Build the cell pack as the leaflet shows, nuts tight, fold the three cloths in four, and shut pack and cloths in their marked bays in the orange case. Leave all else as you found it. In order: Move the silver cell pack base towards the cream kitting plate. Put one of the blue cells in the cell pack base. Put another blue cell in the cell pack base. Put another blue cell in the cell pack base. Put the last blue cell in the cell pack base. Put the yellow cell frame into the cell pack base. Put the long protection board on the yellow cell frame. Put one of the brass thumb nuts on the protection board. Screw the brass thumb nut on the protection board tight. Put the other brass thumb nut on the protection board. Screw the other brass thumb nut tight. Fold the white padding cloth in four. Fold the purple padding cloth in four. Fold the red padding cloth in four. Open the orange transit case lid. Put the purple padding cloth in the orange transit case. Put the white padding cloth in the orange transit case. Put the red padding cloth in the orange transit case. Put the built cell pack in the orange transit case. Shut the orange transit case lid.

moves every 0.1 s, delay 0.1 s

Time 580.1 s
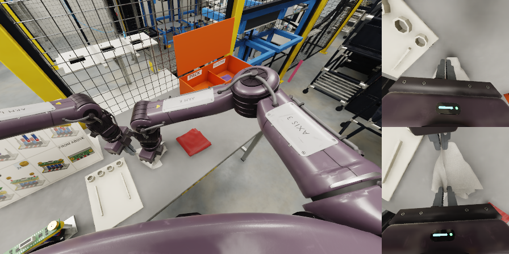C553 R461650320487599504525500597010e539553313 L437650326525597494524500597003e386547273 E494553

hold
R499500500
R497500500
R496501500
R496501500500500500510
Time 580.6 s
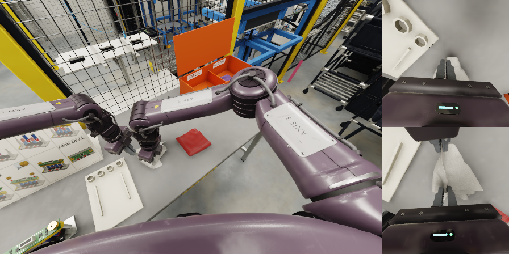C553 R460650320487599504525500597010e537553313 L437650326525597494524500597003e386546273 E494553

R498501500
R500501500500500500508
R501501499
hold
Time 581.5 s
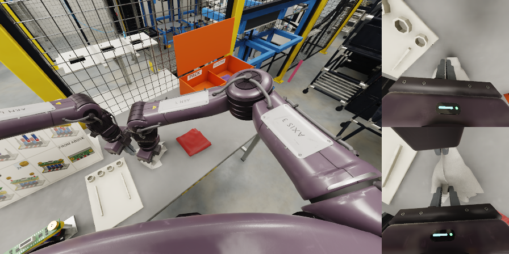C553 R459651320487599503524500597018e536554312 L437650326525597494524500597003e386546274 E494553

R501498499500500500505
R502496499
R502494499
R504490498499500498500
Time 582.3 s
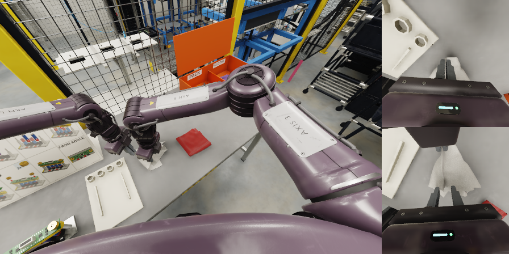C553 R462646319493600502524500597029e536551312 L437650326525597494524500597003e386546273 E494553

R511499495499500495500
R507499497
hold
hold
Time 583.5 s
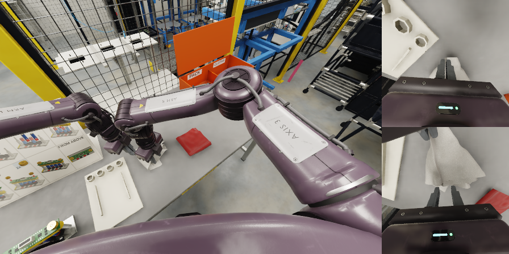C553 R465649318506600497541500591029e529552310 L438650326525597494524500597003e386547273 E494553

R500509499499505498500
R499507500500502499500
R500507500500501499500
R500506499
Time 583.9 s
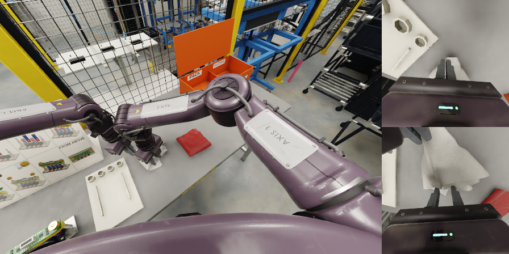C553 R464654318509599495547500588029e524554307 L438650326525597494524500597003e386547274 E494553

R501505499500500500497
R501505499500500500508
R501505500
R501503499
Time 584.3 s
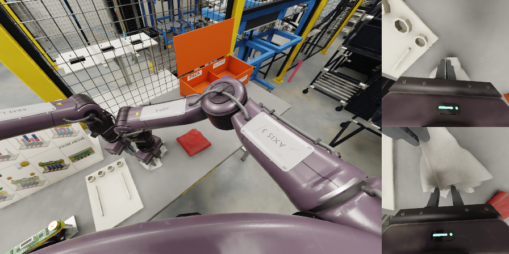C553 R464657319510599495547500588028e523556307 L438650326525597494524500597003e386547274 E494553

R501502498
R501502499
hold
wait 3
R501502499500500501495
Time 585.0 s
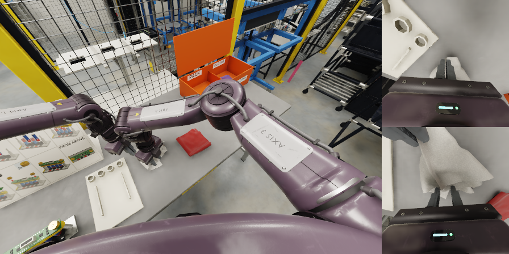C553 R464657319510599495547500588027e522556307 L437650326525597494524500597003e386547274 E494553

hold
R501502499500500500500
hold
hold
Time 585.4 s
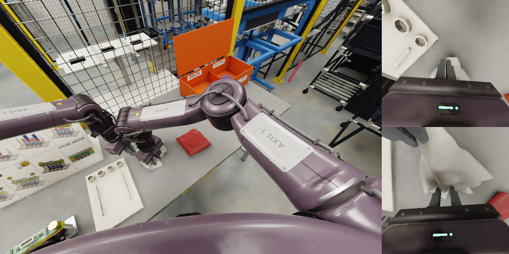C553 R464657319510599496547499588022e522556307 L437650326525597494524500597003e386547274 E494553

hold
R501502498499500500496
hold
hold
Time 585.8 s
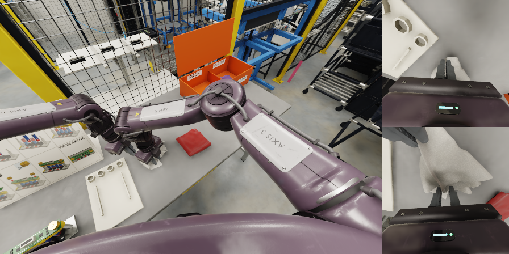C553 R464657319510599495548500588019e522557306 L437650326525597494524500597003e386547274 E494553

hold
R501502498500500501495
hold
hold
hold
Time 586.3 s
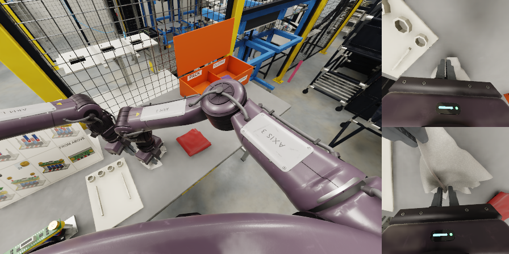C553 R464657319509599496548500588015e523556307 L437650326525597494524500597003e386547274 E494553

R501502497499500500493
R501502497499500500493
R502502498
hold
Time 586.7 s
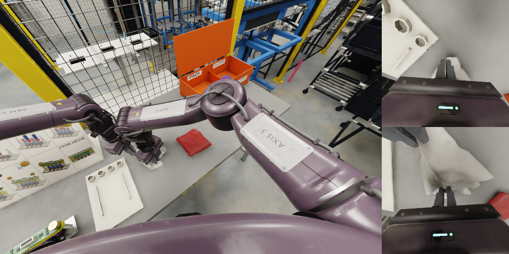C553 R464657319509599495548500588007e523557307 L437650326525597494524500597003e386547274 E494553

hold
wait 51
R502501498500498500500 L501497499500501500500
R502499498501497501500 L501495499500501501500
R502496498501496502500 L501492499501501502500
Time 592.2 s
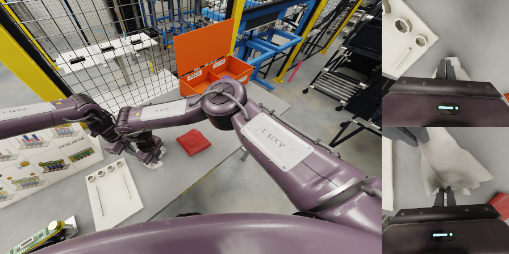C553 R464657319509599496546500589006e523556307 L437650326525597494525500597003e386547274 E494553

R502493498501494503495 L501489499501501503500
R502491499502493504500 L501486499501500504500
R501489499502493504500 L502484499501500504500
R501488499501494504500 L501485499500500503500
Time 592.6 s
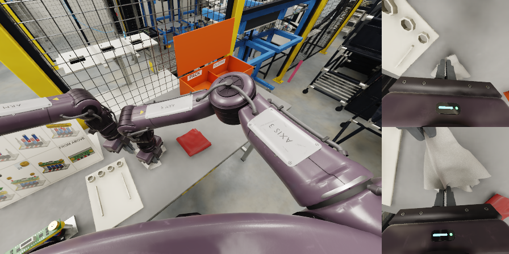C553 R464654319504600499538500593003e527554309 L438645326520598495526500597003e386544273 E494553

R501487499501494504500 L501486499500500502500
R501487499501495504500 L501490499500500502500
R501487499501495504500 L501494499
R501486499502496504500e510488503 L501497499
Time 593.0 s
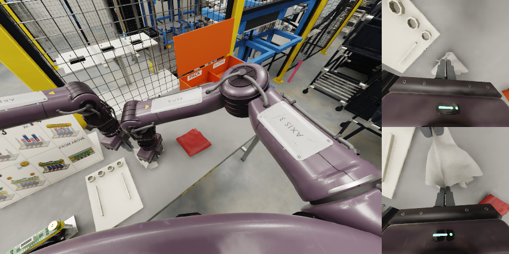C553 R464649318498600500530500595002e532550311 L437640326517598495525500597003e386542273 E494553

R502484499501497504500 Le502499502
R502484499501498503500
R501485499501499502500
R501489499500500502500
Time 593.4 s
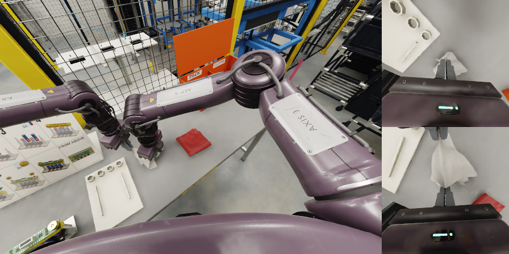C553 R464642319493600502526500597002e537544312 L437639326517598495526500597003e386541273 E494553

R501492499
hold
hold
R501499499
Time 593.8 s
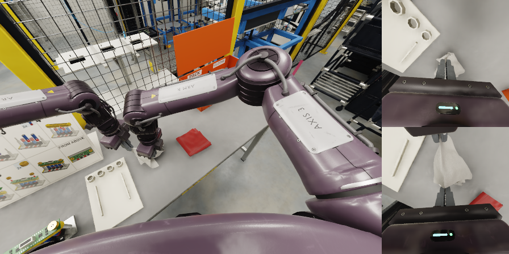C553 R464639318492600502526500597002e539543313 L437639326517598495526500597003e386541273 E494553

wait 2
R501497499 L501497499
R501494499 L501494499501500501500
R501490499 L501489499
R501486499 L502486499501501502500
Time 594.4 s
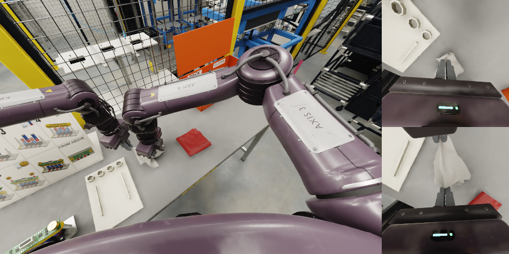C553 R464637318492600502526500597002e539542313 L437637326516599496525500597003e386540272 E494553

R502484499 L502484499
R502484499 L501483499500500502500
R501483499 L501483499500500502500
R500483499 L501483499500500502500
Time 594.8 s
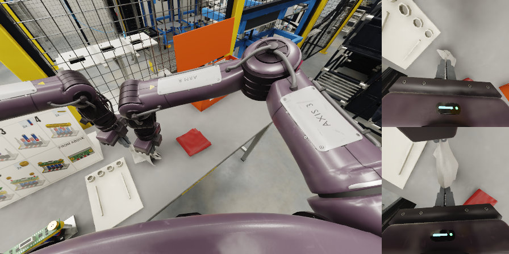C553 R464631319492600502526500596002e540539312 L437631326514599496526500597003e386538272 E494553

R501483499 L501483499
R501483499 L501483498500500501500
R501484498 L501483499501500502500
R502485498e499485496 L502485499
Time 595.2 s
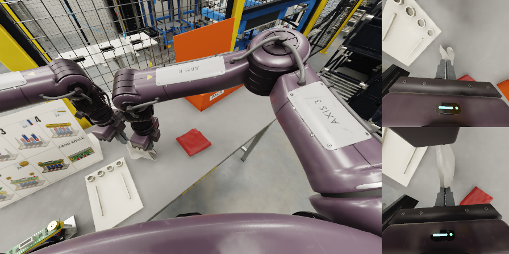C553 R464623319492600502526500597002e541535312 L437623326512599497526500597003e386535271 E494553

R502488499e498483495 L502489499
R501492500e498490497 L501492499500500501500
Re498496498
R501499499
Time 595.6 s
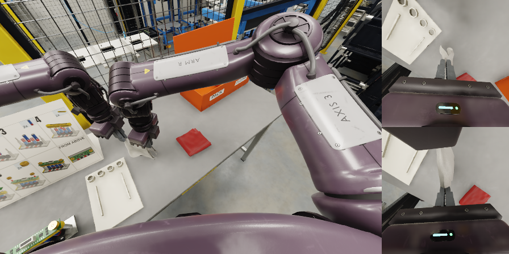C553 R464619319492600502526500597002e541530311 L437619326510599497526500597003e386533271 E494553

hold
hold
hold
hold
